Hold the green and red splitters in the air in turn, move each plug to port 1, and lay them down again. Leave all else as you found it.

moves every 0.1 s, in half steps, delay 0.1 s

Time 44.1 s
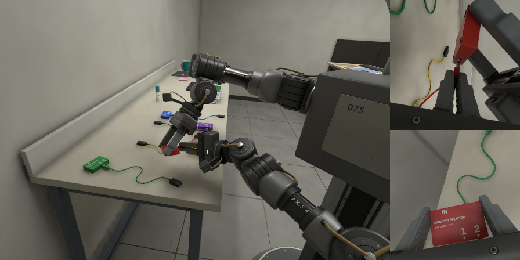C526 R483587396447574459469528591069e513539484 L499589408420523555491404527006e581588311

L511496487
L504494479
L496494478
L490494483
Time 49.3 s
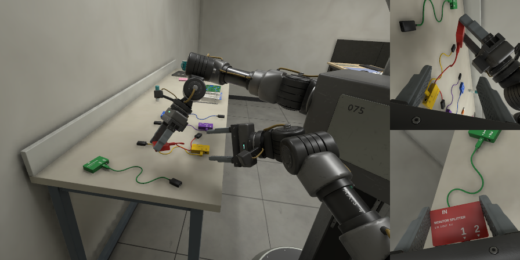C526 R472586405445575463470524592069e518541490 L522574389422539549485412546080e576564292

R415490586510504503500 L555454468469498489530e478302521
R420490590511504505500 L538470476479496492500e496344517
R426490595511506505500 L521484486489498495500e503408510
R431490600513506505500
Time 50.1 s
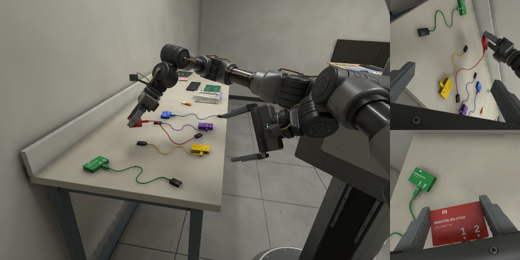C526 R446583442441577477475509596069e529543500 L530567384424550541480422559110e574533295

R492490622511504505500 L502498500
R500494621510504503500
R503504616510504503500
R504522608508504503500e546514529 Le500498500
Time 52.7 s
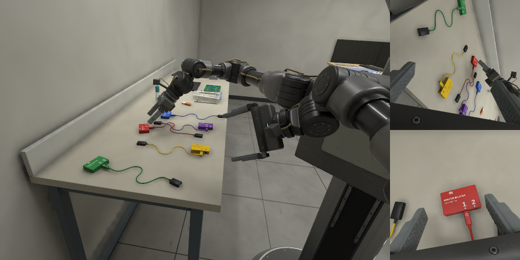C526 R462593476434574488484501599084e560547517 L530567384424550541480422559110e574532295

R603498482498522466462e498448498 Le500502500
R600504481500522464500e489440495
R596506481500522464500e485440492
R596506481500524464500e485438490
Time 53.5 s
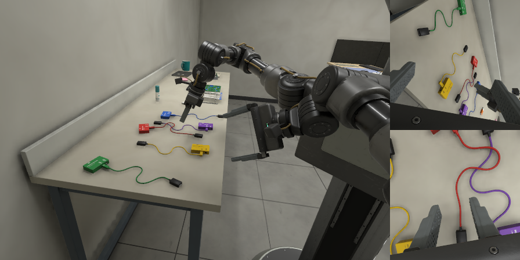C526 R500593470469595502516503599042e559524515 L530567384424550541480422559110e574533295

R575504484499516472500e500440484
R551502488498512480500e502450486
R527502493499506488500e501470490
hold
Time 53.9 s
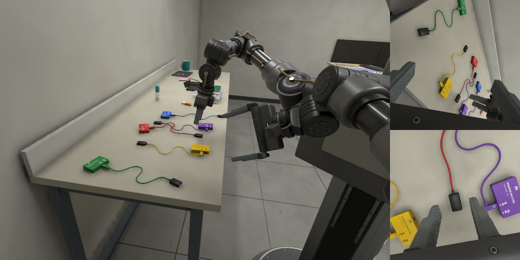C526 R513593467485599504526500596042e559514512 L530567384424550541480422559110e574533295

hold
hold
hold
R502510498500498500490
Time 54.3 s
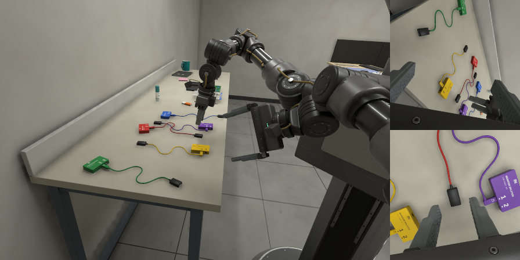C526 R514593467486599504527500596042e559514512 L530567384424550541480422559110e574533295

R502524496e494496497
R501544494500494500500e487488491
R499558494500492500500e480484486
R500558496e481498492
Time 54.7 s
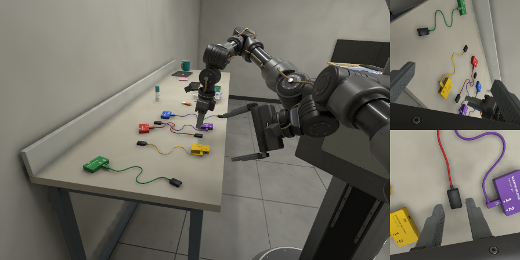C526 R514601466486599503523500597032e557513510 L530567384424550541480422559110e574533295

R498550498500496500500
R498536498
R498526500
R500514500
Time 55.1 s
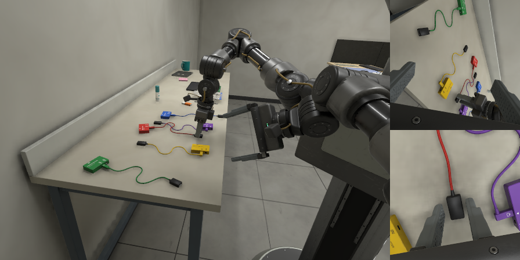C526 R513609466487599503521500598032e553515510 L530567384424550541480422559110e574533295

hold
hold
R500498500500500500481
hold
hold
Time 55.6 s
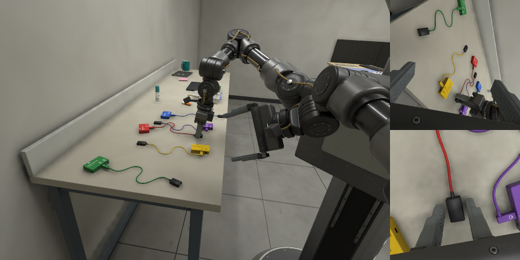C526 R513610466486599503521500598031e553515510 L530567384424550541480422559110e574533295

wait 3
R500500500500500500492
hold
hold
R500488500
R500474502
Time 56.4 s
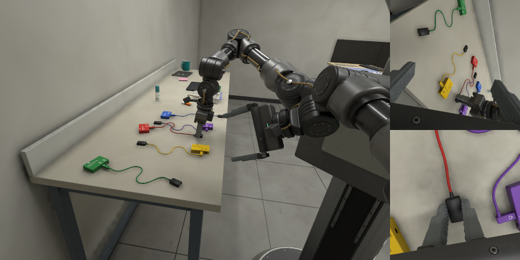C526 R513609466487599503521500598020e553515510 L530567384424550541480422559110e574533295

R502450504500498500500
R503432510500496500500e540452498
R505422528500490500500e562440497
R508428551500482500500
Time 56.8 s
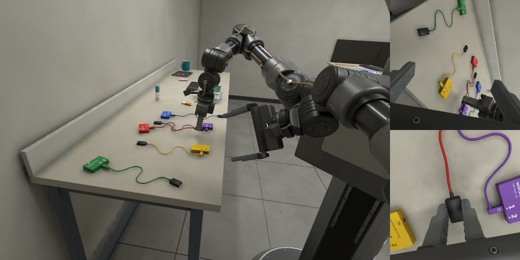C526 R514598469486599503519500598020e561507509 L530567384424550541480422559110e574533295

R511452577500472500500
R513478597500466500500
R516498609500464500500
R516506611500462500500
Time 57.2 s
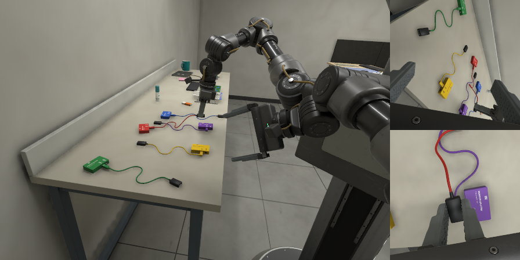C526 R516591486486599499498500600020e578503512 L530567384424550541480422559110e574533295

R516516605500464500500
R512530593502468500500
R509554565502478500500
R506572536502486500500
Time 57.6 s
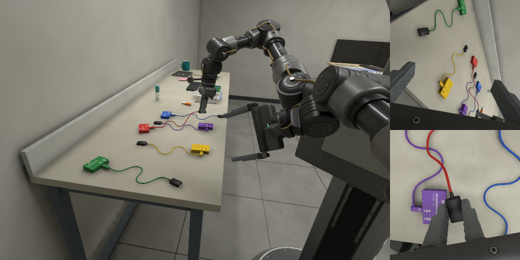C526 R518597503487599496478500597020e585506514 L530567384424550541480422559110e574533295

R501570512
R500552502e487520508
R500532500e490510503
R502520500500500502512e494506501
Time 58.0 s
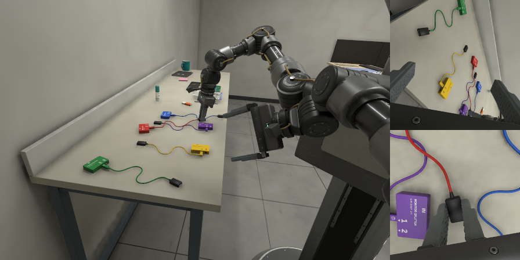C526 R518608505487599497475500597020e582511516 L530567384424550541480422559110e574533295

hold
R500504500500500500500
hold
hold
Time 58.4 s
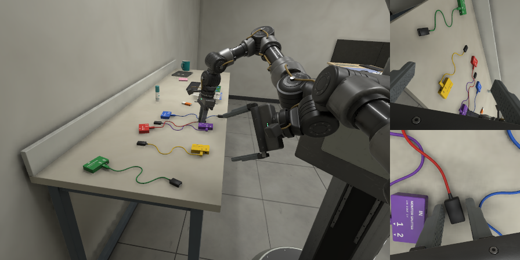C526 R518610505487599496475500597032e582512516 L530567384424550541480422559110e574533295

hold
R502486500
R500472500
R498446498500500502500
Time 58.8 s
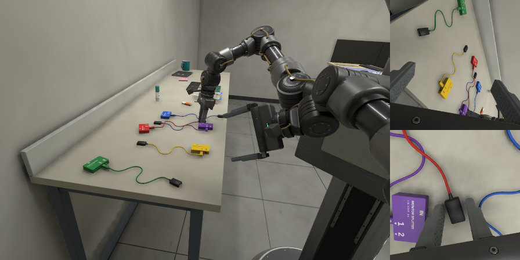C526 R518607505487599497475500597032e583510515 L530567384424550541480422559110e574533295

R494424497499500506540
R483404496496500517540
R471398493493500527540
R463404492492500533540
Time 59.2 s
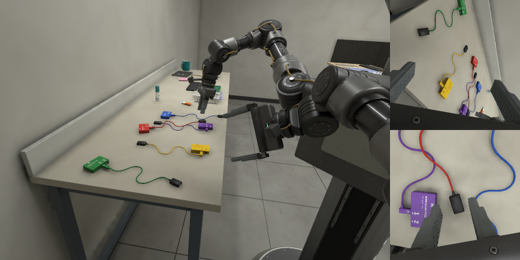C526 R515591504477597494475500597053e590504513 L530567384424550541480422559110e574533295

R463414492492500533540e558506499
R469436493493500525540
R479458494494500517528
R490478497497500510500
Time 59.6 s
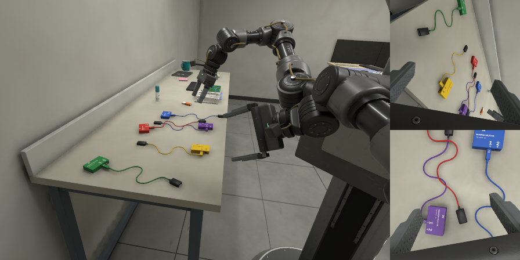C526 R509578503461591490475500597110e599505513 L530567384424550541480422559110e574533295

hold
hold
hold
hold
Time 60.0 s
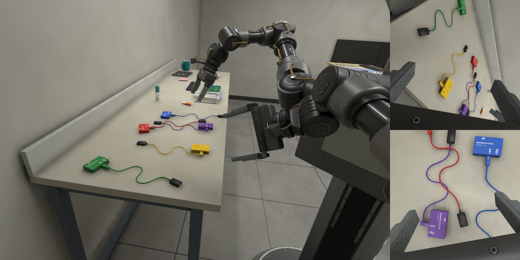C526 R509577503459590489475500597110e600505513 L530567384424550541480422559110e574533295

hold
R500500500
hold
hold
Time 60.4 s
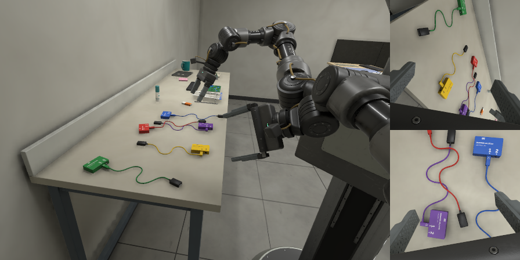C526 R509577503459590489475500597110e600505513 L530567384424550541480422559110e574533295

hold
hold
hold
hold
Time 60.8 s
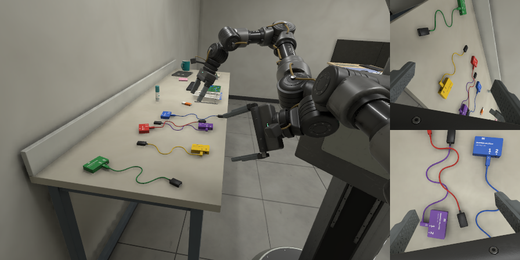C526 R509577503459590489475500597110e600505513 L530567384424550541480422559110e574533295

done
